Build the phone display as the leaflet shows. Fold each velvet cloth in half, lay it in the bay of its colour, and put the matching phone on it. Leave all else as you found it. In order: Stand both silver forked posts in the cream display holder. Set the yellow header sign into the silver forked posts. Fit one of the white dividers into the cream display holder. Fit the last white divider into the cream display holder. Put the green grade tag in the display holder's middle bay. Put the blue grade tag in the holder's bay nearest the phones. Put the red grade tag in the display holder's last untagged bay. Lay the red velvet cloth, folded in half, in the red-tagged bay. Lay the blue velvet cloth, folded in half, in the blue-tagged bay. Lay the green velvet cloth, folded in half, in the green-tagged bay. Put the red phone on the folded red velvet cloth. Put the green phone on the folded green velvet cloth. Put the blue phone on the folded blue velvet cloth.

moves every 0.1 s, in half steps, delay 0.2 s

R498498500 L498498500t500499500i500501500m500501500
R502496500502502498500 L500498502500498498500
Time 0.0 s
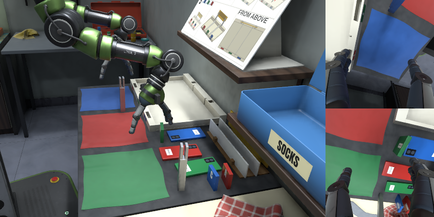C529 R493638461500600500586500551126t500425646i512574647m488574647e425557468 L448631563500600500414500449126t500575645i512426647m488426647e380550566

R508490501503504494500t500501500i500499500m500499500 L506498503503496494500
R516484502507510491500t500502501i500498501m500498501 L512498505507494491500t500497501i500502501m500502501
R524478500509514487500t500506503i500495502m500495502 L520496506510490485500t500499500i500501500m500501500
R534470497512518481500t500501500i500499500m500499500 L525494507512486481500t500498501i500502501m500502501
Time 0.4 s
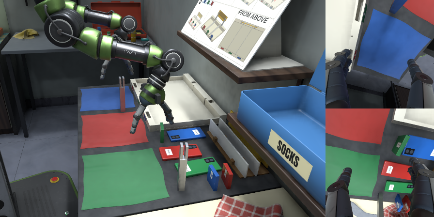C529 R494637461501600501587498550126t500426646i512573647m488573647e425557467 L449631564502600501415502448126t500574646i512427647m488427647e380551566

R545462496516522478500t500508502i500494501m500494501 L534490505513482475500t500494502i500505501m500505501
R549456495519526474500t500500498i500499499m500499499 L536488506513480471500t500499500i500501500m500501500
R549452491521528474500t500501498i500498499m500498499 L536486506513480469500t500493502i500505502m500505502
R546450486521530474500t500500498i500499499m500499499 L536482504513478469500t500500498i500501499m500501499
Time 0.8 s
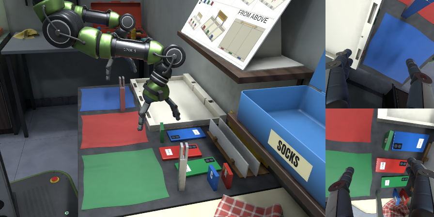C529 R500632461512599508591486539119t500432648i512568648m488568648e424557466 L454630565512599508420515442122t500570647i512431648m488431648e377552565

R542450484522532476500t500503499i500497499m500497499 L534480503513478469500t500501499i500499499m500499499
R534454481522532478500t500504499i500497499m500497499 L532476499511476469500t500496501i500503501m500503501
R526458478524532482500t500505500i500496500m500496500 L528476497509476469500t500498499i500501499m500501499
R521462474524532484500t500502500i500499500m500499500 L525474494507476469500t500498499i500502499m500502499
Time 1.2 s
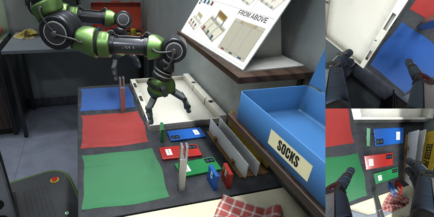C529 R509624458529595516593469520115t500433646i512565647m488565647e423557463 L461628565527594518432532434120t500569646i512432647m488432647e372555564

R517464472525534486500t500507502i500495501m500495501 L521474494507476469500t500499498i500501498m500501498
R513464469525534486500t500504500i500496500m500496500 L517470492505476468500t500497499i500503499m500503499
R511464469527534487500t500505501i500497501m500497501 L513470489503476468500t500496500i500504500m500504500
R510462465527534489500t500511501i500492501m500492501 L510466485501476468500i500502500m500502500
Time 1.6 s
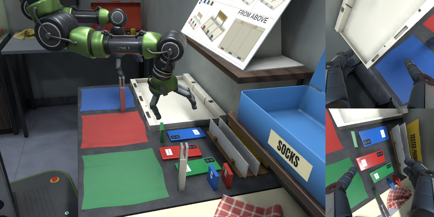C529 R513618454540589522591459497105t500439646i512561647m488561647e422558460 L465623565540587527449546427113t500565646i512435647m488435647e366558562

R508462463527534489500t500501500i500499500m500499500 L506466482499476468500t500493501i500505501m500505501
R506460460527534491500t500506500i500495500m500495500 L502464478497478468500t500497500i500504500m500504500
R502460460527534491500t500498499i500500499m500500499 L500462476495478465500t500495501i500504501m500504501
R500460458527532491500t500499499i500498499m500498499 L497458474493478467500t500489501i500509501m500509501
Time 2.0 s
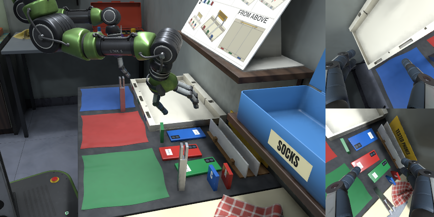C529 R515612448551582526585455473094t500445647i512556648m488556648e419558456 L468618562551579534469554422102t500559646i512440647m488440647e359561561

R496460455527532491500t500501500 L491458469491480467500t500499500i500501500m500501500
R495460451529532491500t500509500i500494500m500494500 L485456464487480467500t500495500i500505500m500505500
R493458449529532491500t500501500i500499500m500499500 L482454462485482466500t500502499i500501499m500501499
R489458447529532491500t500506499i500494500m500494500 L478452460483482466500t500500499i500503499m500503499
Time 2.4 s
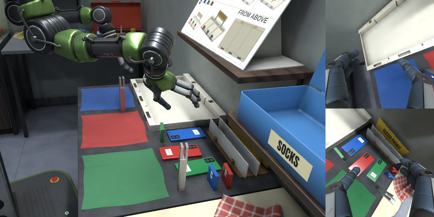C529 R516606441560575528576457451090t500446646i512554647m488554647e417559453 L468611558561570538489554417091t500553647i512445647m488445647e351563560

R487458446531532491500t500499500i500500499m500500499 L474452457483484468500t500498500i500501500m500501500
R483458446531532493500t500501500i500499500m500499500 L469452453481486468500t500490499i500506500m500506500
R479458444531532493500i500499500m500499500 L463452450479488470500t500498500i500502500m500502500
R476460441531530493500t500502499i500498500m500498500 L457452447475488469500t500493500i500508500m500508500
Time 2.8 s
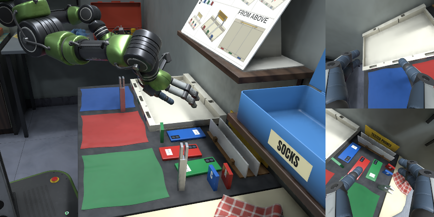C529 R515599432569567528563464431082t500451646i512550646m488550646e414560450 L465603551569562538507547412086t500552646i512448647m488448647e341565560

R472462441531530493500t500507499i500494500m500494500 L453450447473490471500t500497500i500501500m500501500
R470462441531530491500t500501500i500499500m500499500 L449450447473492471500t500493500i500503500m500503500
R466462438533530491500t500506500i500493500m500493500 L445450446471496473500t500501500i500501500m500501500
R466462440531528493500t500500501i500498500m500498500 L443454448470498475500i500502500m500502500
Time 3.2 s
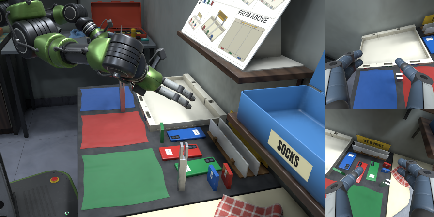C529 R511592423576559526548476415075t500455645i512547647m488547647e410560447 L458595542576555535520531407074t500544646i512453647m488453647e330566561

R465466446529524493500t500501500i500499500m500499500 L444458452472500479500t500502500i500501500m500501500
R468472455525520494500t500499500i500499500m500499500 L450464459476500483500t500498500
R470478461521518494500 L455470465479500486500t500493500i500503500m500503500
R475482469517514496500 L463476472483502490500t500499500i500501500m500501500
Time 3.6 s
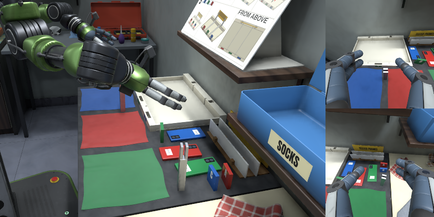C529 R506586413582552524533490406071t500456646i512544647m488544647e406561445 L449587533582550528525512404073t500545646i512454647m488454647e320565565

R480486476512510497500 L470482479487502493500t500496500i500505500m500505500
R485490484508506497500 L481488486490502495500t500503500i500501500m500501500
R491494491 L489494493
R496496498502502498500 L494496497
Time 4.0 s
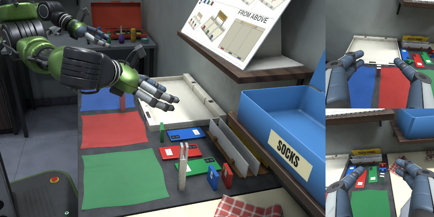C529 R502583408585548522526498403071t500456646i512543647m488543647e404561445 L443584528585548522525502403066t500541646i512457647m488457647e314564569

hold
R498498502
hold
hold
hold
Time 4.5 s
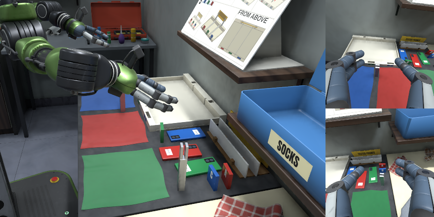C529 R502583407586547521524500403071t500456646i512543647m488543647e403561444 L443583527586547521524500403069t500544646i512457647m488457647e313564569

R496496502 L496498502
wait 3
R496498502 L496500502
R496504500e500506500 L496506502e500506500
R496516500e500518500 L498518502e500518500
R498530500e500532498 L498532502e500534500
R498544502e500544500 L498544502e500546500
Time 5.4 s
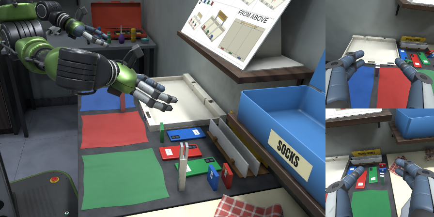C529 R501583407586547521524500403071t500456646i512543647m488543647e403561445 L442583528586547521524500403069t500544646i512457647m488457647e312564570

R498556502e500552500 L498556500e500552500
R498562502e500554500 L498562500e500554500
R498562502e500554500 L498564500e500554500
R498554500500500500500e500554500 L498556502e500554500
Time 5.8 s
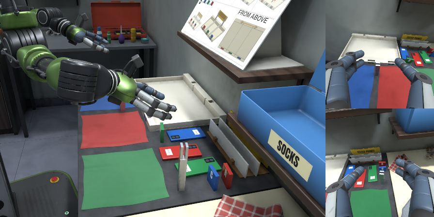C529 R501590407586547521524500403071t500456646i512543647m488543647e403568445 L442590528586547521524500403069t500544646i512457647m488457647e312570570

R498550500e500554500 L498552502e500554500
R498550500e500554500 L498552502e500554500
R498552502e500554500 L496554502e500554500
R498554502e500554500 L498554502e500554500
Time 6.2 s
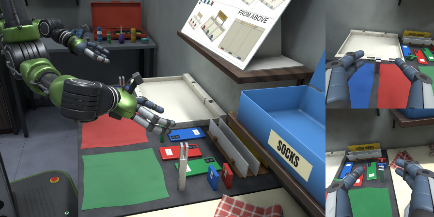C529 R501600407586547521524500403071t500456646i512543647m488543647e403577445 L443600528586547521524500403069t500544646i512457647m488457647e312579570

R498554502e500554500 L498554500e500554500
R498550502e500554500 L498550500e502554500
R498550500e500554500 L498552500e500554500
R496548500e500554500 L498550502e500554500
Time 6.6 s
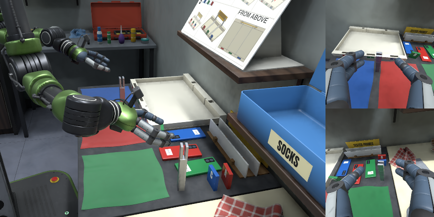C529 R501609407586547522524500403071t500456646i512543647m488543647e403586445 L442609528586547521524500403069t500544646i512457647m488457647e312588570

R496552500e500554500 L498552502e500554500
R498552502e500554500 L498552502e500554500
R498552502e500554500 L496554500e500554500
R498546502e500554500 L498548500e500554500
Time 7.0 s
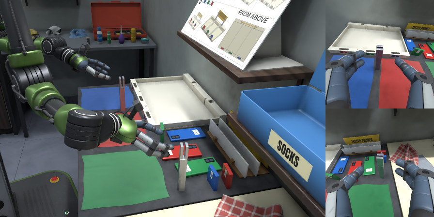C529 R501618407586547521524500403071t500456646i512543647m488543647e403595445 L443618528586547521524500403069t500544646i512457647m488457647e312597569

R498536500e500552498 L498538500e502552500
R498522500e500538498 L498524502e502538500
L498510502
hold
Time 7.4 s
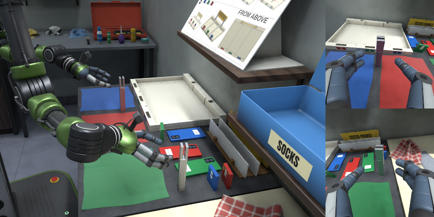C529 R501626407586547522524500403071t500456646i512543647m488543647e403604445 L442627528586547521524500403069t500544646i512457647m488457647e312606569

hold
hold
R502504502500502500500t500502500i500498500m500498500 L502504502t500498500i500502500m500502500
R506506505500504500500t500506500i500495500m500495500 L506506503t500494499i500505499m500505499
R511512507500508500500t500502500i500499500m500499500 L514510505t500498500i500502500m500502500
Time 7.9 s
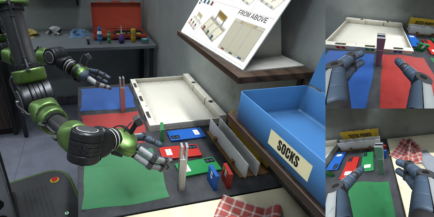C529 R501628407586547522524500403071t500456646i512543647m488543647e403606445 L442628528586547521524500403069t500544646i512457647m488457647e312609569

R517514510500510500500t500508499i500494500m500494500 L520514506t500492499i500506500m500506500
R525518513500514500500t500503500i500497500m500497500 L525518509t500498500i500501500m500501500
R529522513500516500500t500504500i500496500m500496500 L529522509t500492499i500506499m500506499
R533526513500516500500t500511498i500491499m500491499 L533522511t500497500i500503500m500503500
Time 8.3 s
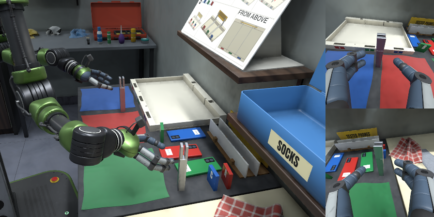C529 R503629408586547518521500402063t500460645i512540647m488540647e403607446 L445629528586547521524500403061t500539645i512461647m488461647e314609568

R535526514500514500500t500505500i500495500m500495500 L533524509t500496500i500503500m500503500
R533522509t500503500i500495500m500495500 L531522511t500490498i500508499m500508499
R531518507t500503500i500497500m500497500 L529520509t500497500i500505500m500505500
R526514505t500510498i500493499m500493499 L523516508t500499501i500504501m500504501
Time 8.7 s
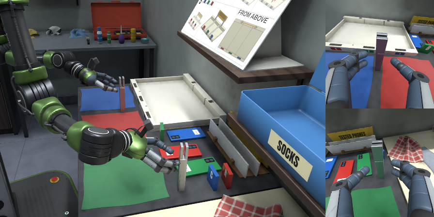C529 R509634409587547511512500401046t500469644i512532646m488532646e403607448 L450633530586547521524500403051t500533645i512465646m488465646e318610566

R522510504t500501500i500499500m500499500 L520514506t500499500i500501500m500501500
R516508504t500503500i500496500m500496500 L514510503t500500501i500502500m500502500
R512504501t500496502i500500501m500500501 L510508503t500497500i500502500m500502500
Lt500501500i500499500m500499500
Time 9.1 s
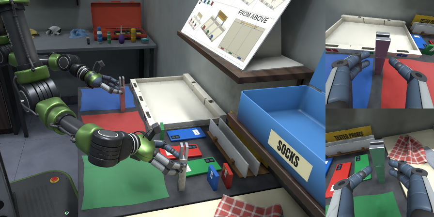C529 R514637410588547509511500401036t500475644i512528646m488528646e405607448 L455636531586547521524500403041t500529645i512471647m488471647e321610564

Lt500501500i500500501m500500501
Rt500499500
R498498502 L498500502i500501500m500501500
hold
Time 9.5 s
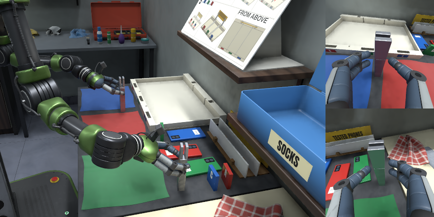C529 R516638410588547509511500401040t500471646i512528647m488528647e406606447 L456637531586547521524500403040t500529645i512471647m488471647e322610564

hold
Rt500509500i500491500m500491500 Lt500492500i500509500m500509500
Rt500512500i500488500m500488500 Lt500489500i500512500m500512500
Rt500512500i500487500m500487500 Lt500488500i500512500m500512500
Rt500503499i500497499m500497499 Lt500498499i500502499m500502499
Rt500510496i500492497m500493497 Lt500492497i500507498m500507498
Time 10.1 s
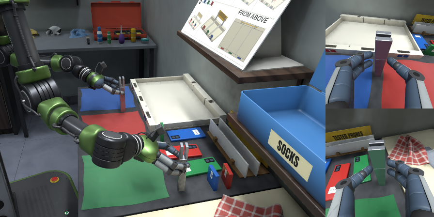C529 R516638410588547509511500401027t500478646i512522647m488522647e406606447 L456638531586547521524500403027t500523645i512478647m488478647e322610564

Rt500518492i500487495m500487495 Lt500484493i500513495m500513495
Rt500521490i500483493m500483493 Lt500479491i500517494m500517494
hold
Ri500483493m500483493 Li500516494
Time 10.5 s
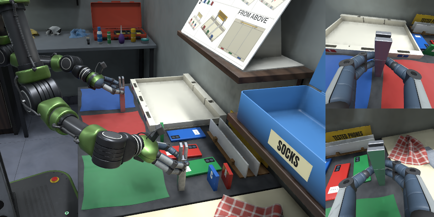C529 R516638410588547509511500401017t500483645i512517646m488517646e406606447 L456638531586547521524500403017t500518644i512483646m488483646e322610564

Rt500518492
hold
L498498500
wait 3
R498486500 L498492502
R498474500 L498486502
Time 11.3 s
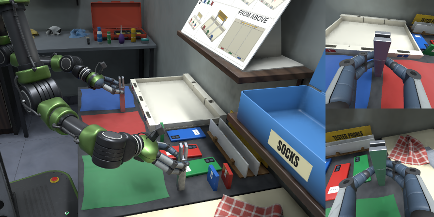C529 R516638410588547509511500401016t500484644i512517646m488517646e406606447 L457638531586547521524500403016t500517644i512483646m488483646e322610564

R496456500 L498476502
R496440502 L496468500
R495422506 L496458500
R495412514 L498452502
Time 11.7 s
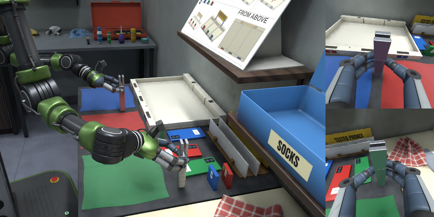C529 R516633410588547509510500401016t500484644i512517646m488517646e406606447 L457635531585547521524500403016t500517644i512483646m488483646e322610564

R493418533 L501448506
R488432557500498500500 L505448513500498498500
R484456579500496498500 L510454521
R481476593500494498500 L515462530
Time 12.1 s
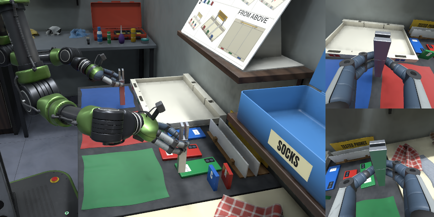C529 R515620413588547509511500401016t500484644i512517646m488517646e406606448 L457628532586547521524500403016t500517644i512483646m488483646e323610564

R480490599500494498500 L518472538500500500500
R480494601500494500500 L522480542
R478496600500494500500 L524486545
R478498600500494500500 L526490545
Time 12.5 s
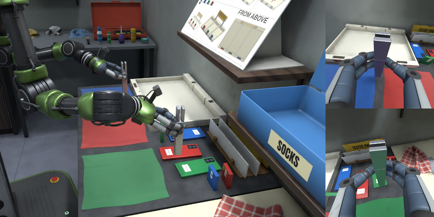C529 R513616429587547511513500401016t500484644i512517646m488517646e400609455 L460622537586547522525500403016t500517644i512483646m488483646e325611563

R478498600502494498500 L525492547
R478498600502494498500 L525494547
R480496601500494498500 L526494545
R480496601500494500500 L528496545
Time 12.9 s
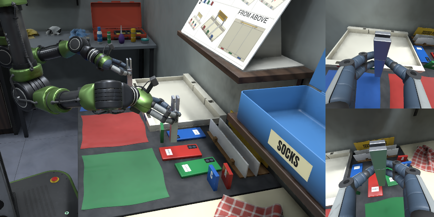C529 R510616445587547514516500401016t500484644i512517646m488517646e393610462 L464621544586547522525500403016t500517644i512483646m488483646e328611562

R480498601500494500500 L528498543
R478498600500494500500 L528498545
R478498600500494498500 L528500543
R478496600500494498500 L528502543t500482492i500517493m500517493
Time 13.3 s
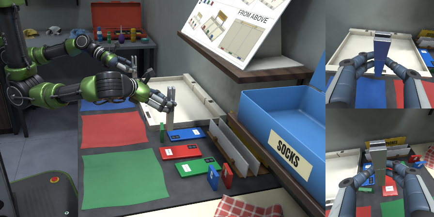C529 R507616462586547517519500402016t500484644i512517646m488517646e386611466 L470620551586547522525500403016t500517644i512483646m488483646e332611561

R478498598502494498500 L530500543
R480496599502494500500t500517493i500482493m500482493 L530500545
R488498599500494500500 L530500543
R496500600500494500500 L530500545
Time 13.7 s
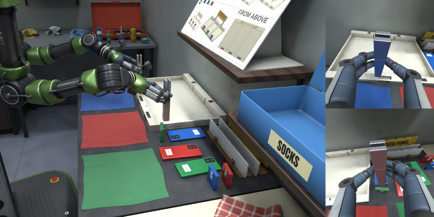C529 R504616479586547519522500402016t500484644i512517646m488517646e379610468 L475621559586547522525500403016t500517644i512483646m488484646e337610562

R510502599 L528502543
R525504597 L528500543
R537506592 L528502543
R545508589 L530500543
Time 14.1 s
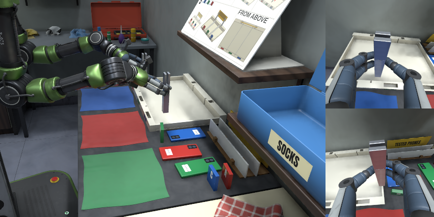C529 R505617496585547521524500403016t500484644i512517646m488517646e377610467 L480621566586547522525500403016t500517644i512483646m488484646e343610563

R548508587 L530502543
R550506585 L530500543
R550506585 L528500543
R550506583 L528498543500498500500
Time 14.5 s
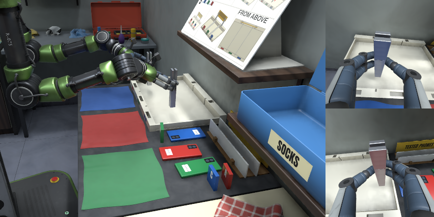C529 R513618511585547521524500403016t500484644i512517646m488517646e385611467 L486622573586547522525500403016t500517644i512483646m488484646e348609565

R546506579 L526500541
R541506572 L523498536
R534504562 L519500530
R527502549 L516498526
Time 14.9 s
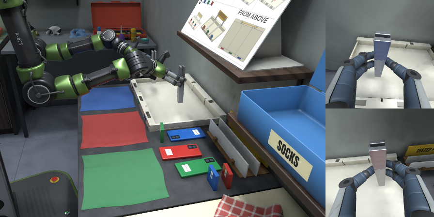C529 R522620524585547522525500403016t500484644i512517646m488517646e396610470 L491622580585547522525500403016t500517644i512483646m488484646e354607567

R520502538 L510498519
R515500528 L507498513
R508500517 L503498508
hold
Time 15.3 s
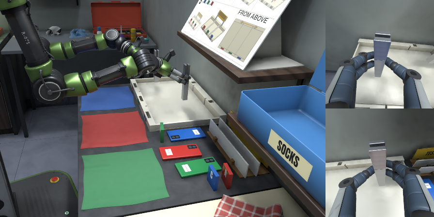C529 R527621532585547522525500403016t500484644i512517646m488517646e403609473 L494622584585547522525500403016t500517644i512483646m488484646e358606568

hold
L498498500
hold
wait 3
L498498498
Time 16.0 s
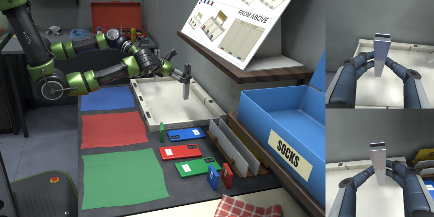C529 R528621534585547522525500403016t500484644i512517646m488517646e405608474 L494622585585547522525500403016t500517644i512483646m488484646e358606569

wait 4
R496498500 L494498501t500483493
R492498503 L490498503 B502499499
R487498507500498500500 L485498507 B503498497
R485498511 L483498508500498500500 B504498496
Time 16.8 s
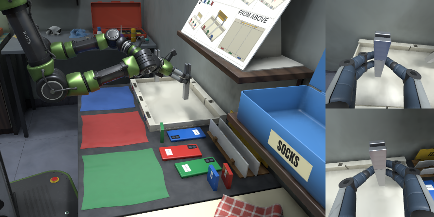C529 R528621534585547522525500403016t500484644i512517646m488517646e405608474 L494622585585547522525500403016t500517644i512484646m488484646e358606569

R483498512500496500500t500517493i500481492m500482492 L479498510 B505497495
R476496516 L473496513500496500500 B507496494
R474496520500496498500 L466498517 B508496493
R470498523 L462498518500496500500 B509496493
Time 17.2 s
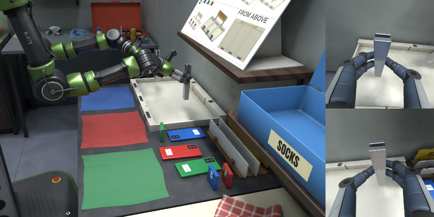C529 R528621533585547522525500403016t500484644i512517646m488517646e405609473 L495622584585547522525500403016t500517644i512484646m488484646e359606569

R465498527500496500500 L458500520500496500500 B510495492
R461498528500494500500 L456498522500494498500 B510494491
R461498528 L451498523 B511494490
R459498530500494500500 L447498525500494500500 B512494489
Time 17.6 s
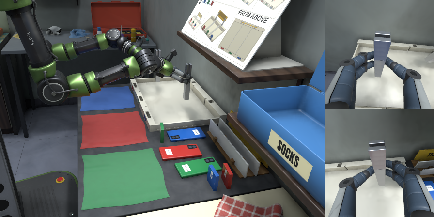C529 R529621533586547521524500403016t500484644i512517646m488517646e406609472 L495622584585547522525500403016t500517644i512484646m488484646e360608568

R454498534500494500500 L445498527500494500500 B513493489
R452498537502494500500 L443500528500494500500 B513492489
R452498537502494500500 L441498528500494500500 B514492488
R450498537500492500500 L439498530500494500500 B514493487
